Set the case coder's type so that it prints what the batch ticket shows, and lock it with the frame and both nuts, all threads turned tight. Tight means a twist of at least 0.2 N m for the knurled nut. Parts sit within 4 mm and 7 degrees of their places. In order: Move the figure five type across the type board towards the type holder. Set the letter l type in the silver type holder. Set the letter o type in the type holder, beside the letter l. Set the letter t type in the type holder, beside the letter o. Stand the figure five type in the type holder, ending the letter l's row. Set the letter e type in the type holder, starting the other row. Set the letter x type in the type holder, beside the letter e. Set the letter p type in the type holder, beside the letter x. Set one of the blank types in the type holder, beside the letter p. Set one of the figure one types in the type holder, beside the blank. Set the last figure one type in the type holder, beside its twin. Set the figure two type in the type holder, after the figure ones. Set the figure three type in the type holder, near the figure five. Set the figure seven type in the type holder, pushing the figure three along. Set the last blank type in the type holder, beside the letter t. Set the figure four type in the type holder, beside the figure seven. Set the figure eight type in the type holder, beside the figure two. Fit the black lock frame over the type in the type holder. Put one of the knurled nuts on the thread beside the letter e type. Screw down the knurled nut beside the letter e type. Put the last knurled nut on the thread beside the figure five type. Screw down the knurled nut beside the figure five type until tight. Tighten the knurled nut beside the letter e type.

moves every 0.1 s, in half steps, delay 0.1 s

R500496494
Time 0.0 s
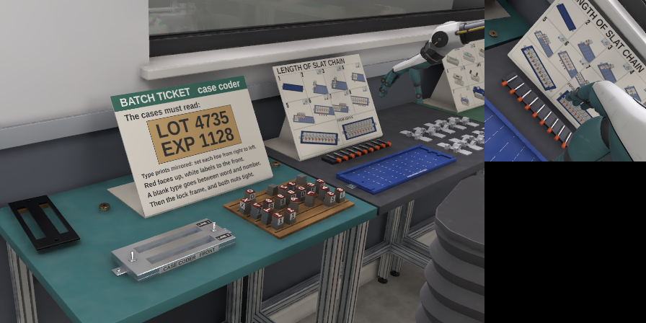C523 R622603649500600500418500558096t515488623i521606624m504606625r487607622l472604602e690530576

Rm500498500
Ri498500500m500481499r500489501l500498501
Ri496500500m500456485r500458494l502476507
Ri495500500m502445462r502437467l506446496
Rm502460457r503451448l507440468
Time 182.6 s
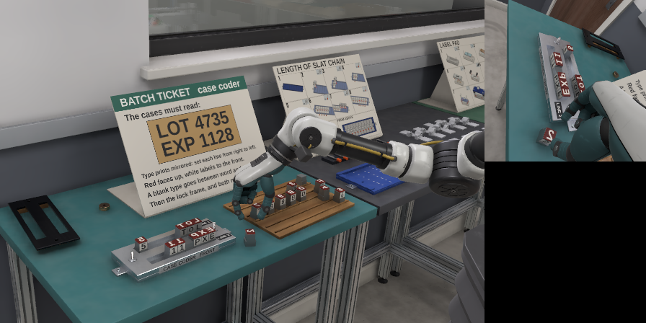C523 R510638517501600498401501486016t515526624i515569625m507544574r490540566l479539559e610600504

R501526498
R501510498502496501500
hold
hold
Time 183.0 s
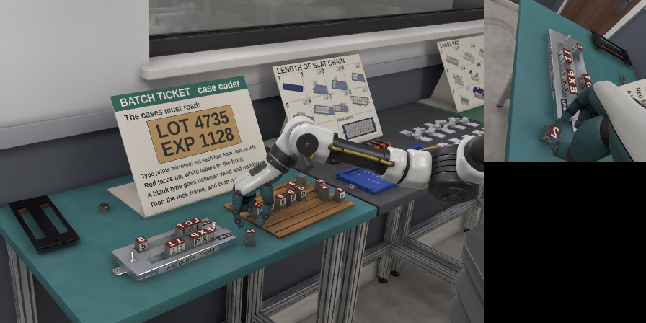C523 R511642517501600500402501481016t515526624i515569625m507544574r490540566l479539559e610601503

hold
R499504497
R499514497501498503500
R499520497
R503522499
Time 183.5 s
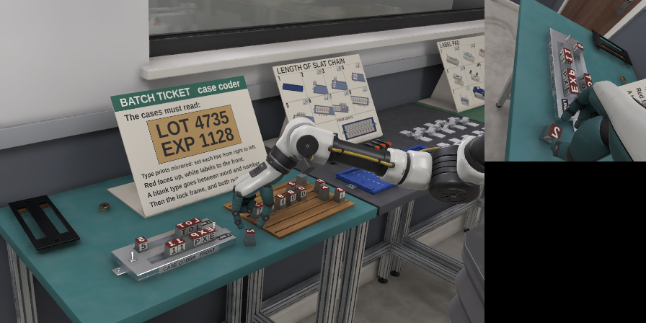C523 R510644517500600500402500480016t515526624i515569625m507544574r490540566l479539559e610602502

R501518498
R502514496
R499506497
R501502498
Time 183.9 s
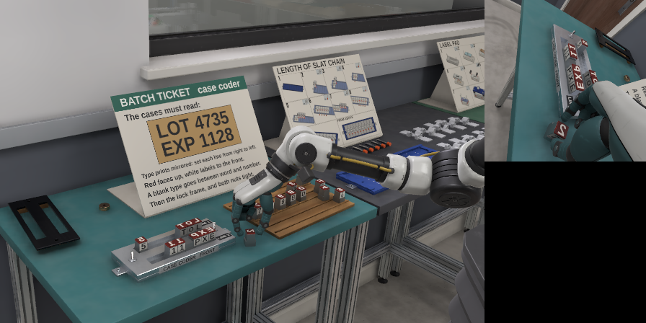C523 R510647517500600500402500480016t515526624i515569625m507544574r490540566l479539559e610604500

hold
hold
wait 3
R503496497
hold
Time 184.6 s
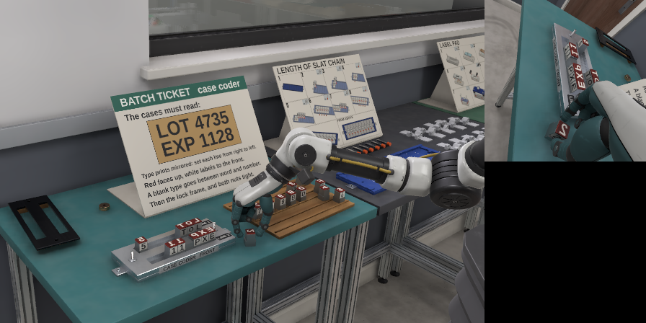C523 R510648517500600500402500480016t515526624i515569625m507544574r490540566l479539559e610604500

hold
hold
Rt500504500i500496500
hold
Ri500495500
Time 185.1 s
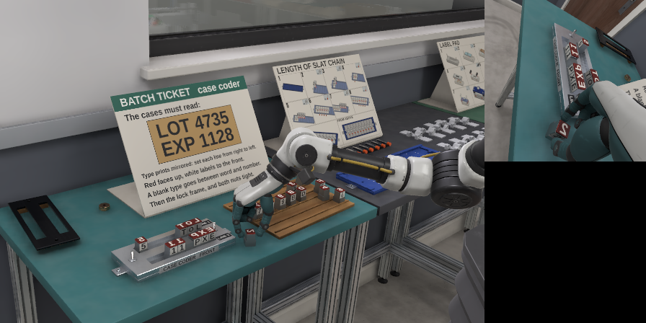C523 R511648517500600500402500480012t515529624i515566625m507544574r490540566l479539559e611604500

Rt500503500i500495500
Rt500503500i501495500
Ri501495500
Ri501496499
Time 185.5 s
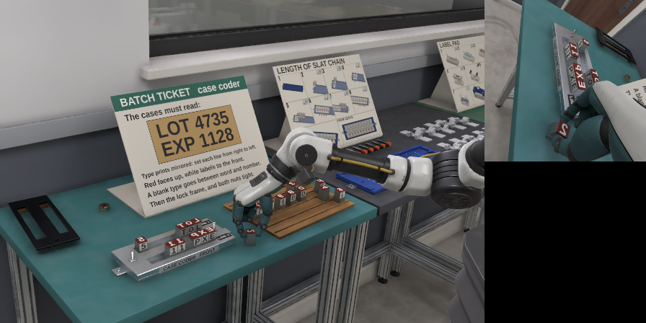C523 R511648517500600500402500480008t515530624i516562626m507544574r490540566l479539559e610604500

Rt501510497i502489496m500500498r500500498l500500498
Rt502518494i503483493m500500497r500500497
Rt502519493i503483493m500500497r500500497l501500497
R501484498t502519493i502482493m500500497r500500497
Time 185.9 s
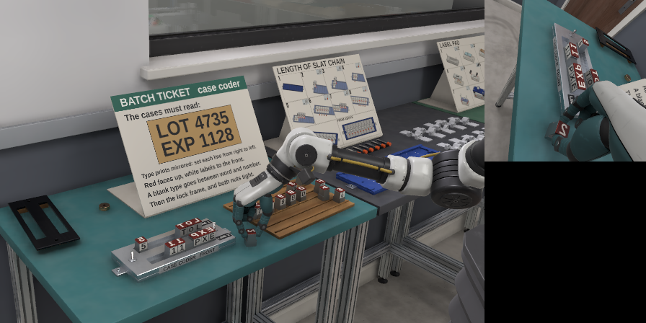C523 R511648517500600500402500480006t515532624i517560625m507544571r490540564l479539557e610604500

R501462498m500500497r500500497l501501497
R493434495500502500500t502518494m500500497r500500497
R481416488501510498500m500500497r500500497l500500498
R462420478502524496500m500500497r500501497l500500498
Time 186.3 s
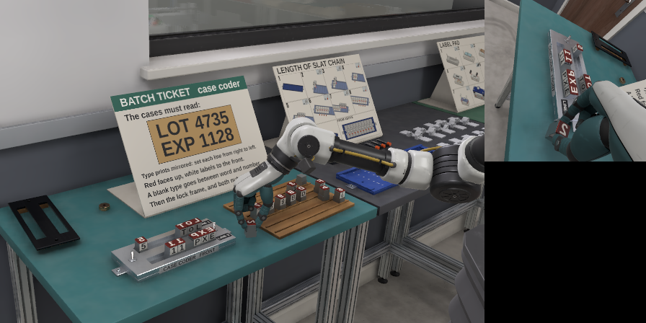C523 R509638516500600500402500483006t515532624i516560625m507544568r490540560l479540554e609601503

R438448466500540494500
R421474456499550493500m500500497r500501498l500501498
R413488453499554493500
R415494454501554492500m500501498r500501498l500501499
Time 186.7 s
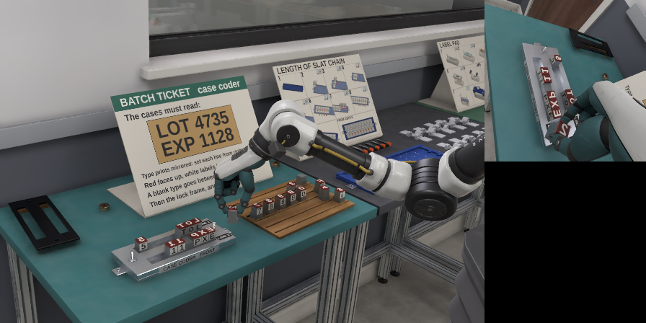C523 R496631509504600498401504513006t515532624i516560625m507544564r490541557l479540552e590607486

R417496455501554492500
R417496455499556493500
R417496455499556493500
R417498455499554493500
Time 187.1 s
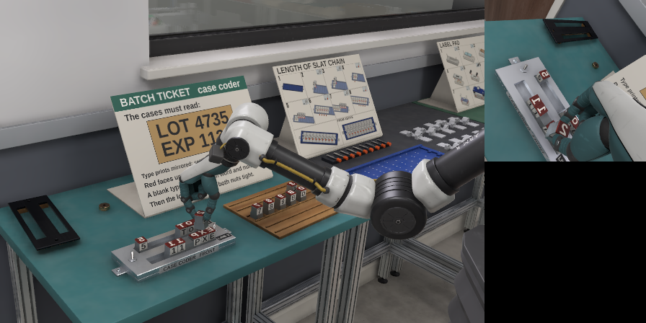C523 R480631501508600495413510547006t515532624i516560625m507545563r490542556l478541551e570602468

R419502455498552495500
R430514460500546496500
R444532468499536497500
R466544477501524498500
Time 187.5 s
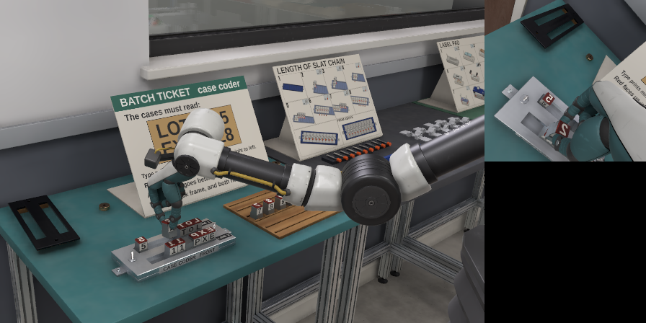C523 R465634494510599490431514571006t515532624i516560625m507545563r490542556l478541551e555588458

R486548488500512500500
R500536496
R503518499
hold
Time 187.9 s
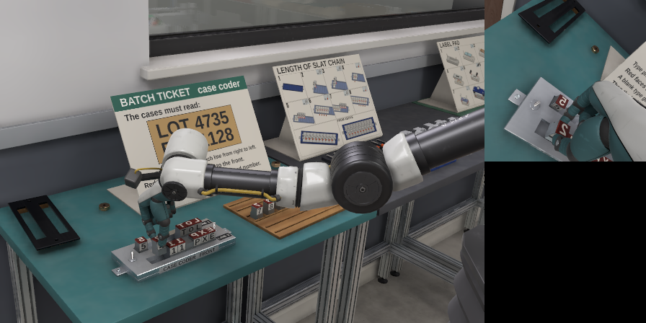C523 R463641493509599490435514575006t515532624i516560625m507545563r490542556l478541551e552585456

R503498497
hold
hold
hold
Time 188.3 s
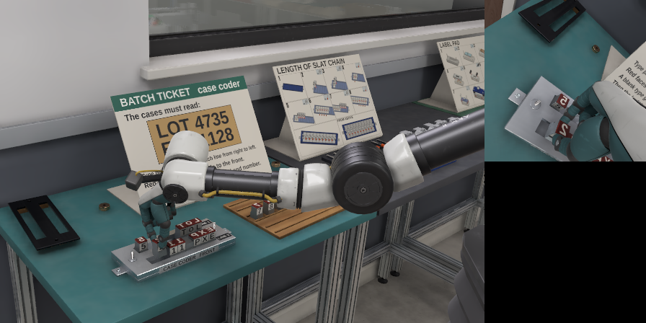C523 R463641492509599490435514575006t515532624i516560625m507545563r490542556l478541551e552585456

hold
R504496500
R506498502500502500500
R508502506500504500500
R507506503
R504506500502502501500
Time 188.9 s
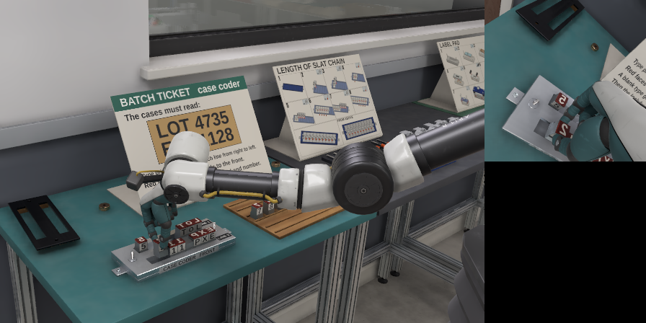C523 R464643493509599489437514576006t515532624i516560625m507545563r490542556l478541551e553586457

R501504498503500503500
R501500498506500507500
R505500498511500509500
R509502495516500513500
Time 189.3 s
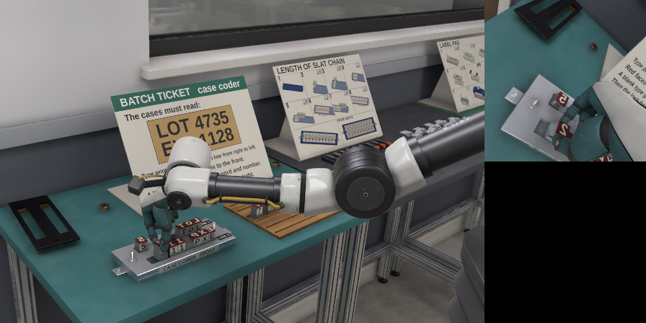C523 R464644494506600493436509577006t515532624i516560625m507545563r490542556l478541551e555589456

R511504494514500512500
R510506496510500508500
R507504499
R506504500
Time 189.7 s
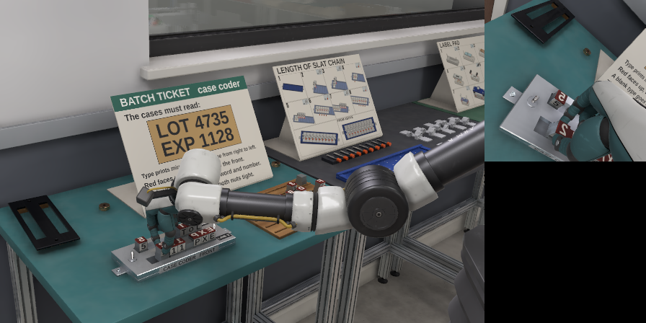C523 R465646493500600500436500577006t515532624i516560625m507545563r490542556l478541551e559595454

hold
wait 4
R504496500
hold
hold
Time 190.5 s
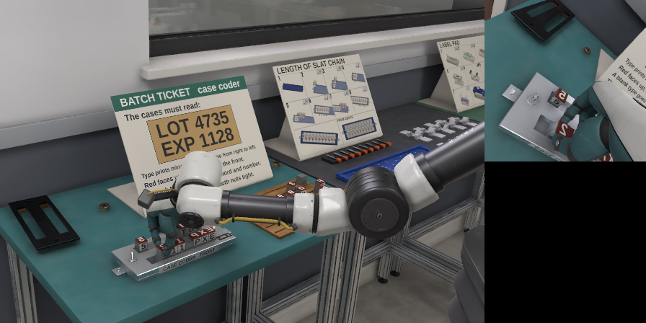C523 R466646494500600500436500577006t516532624i516560625m507545563r490542556l478541551e560595454

Ri503483494m500500499r499501499l500501500
Rt501509498i501492498r500501500
Rt500499500i500501500m500500501r500499500l500499500
Rt500497500i500502500m500500501r500499500l500499500
Rt500496500i500503500
hold
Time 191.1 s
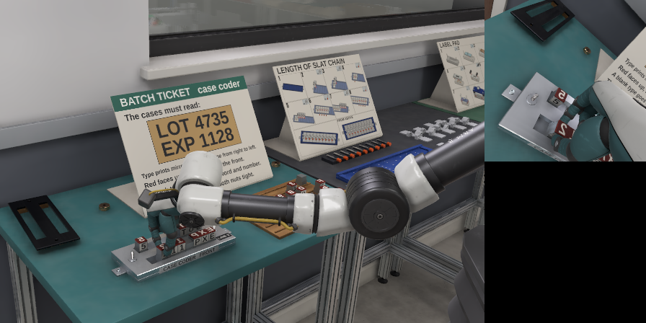C523 R466646494500600500436500577010t516529624i516562625m507545564r490542556l478541551e560595454

Rt500499500i500502500m500500501r500500501l501500501
Ri500502500m500500502r500499502l501500503
Rt499499500m500497505r500499506l501499503
R503480497i499502500m500499504r500499504l500499505
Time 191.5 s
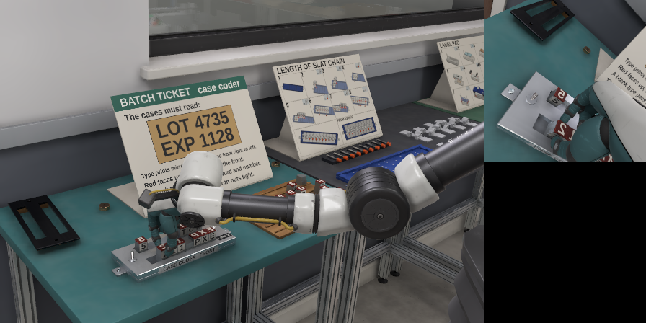C523 R466646494500600500436500577013t516528624i516565625m507544566r490541559l478540554e560595454

R506456500500496500500m500498505
R518446514503484499500r500500502l500500503
R536456534504468495500m499499504
R551474549507454494500r500500502l501500502
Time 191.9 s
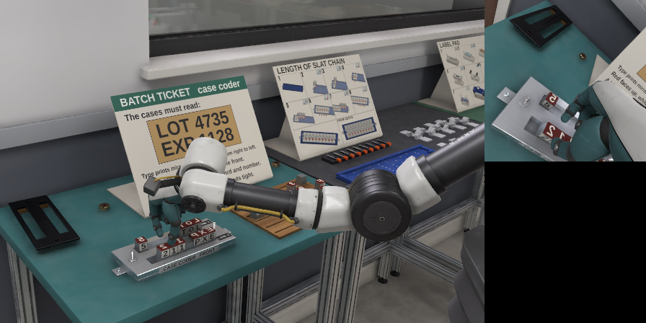C523 R469638497501600502429500570013t515527624i515567625m507542571r490540563l478540558e563598457

R556484558507446494500r500500502
R559492557509444495500m500501501r500500502
R557494556508444497500m500501501r500500502
R559494557508444497500
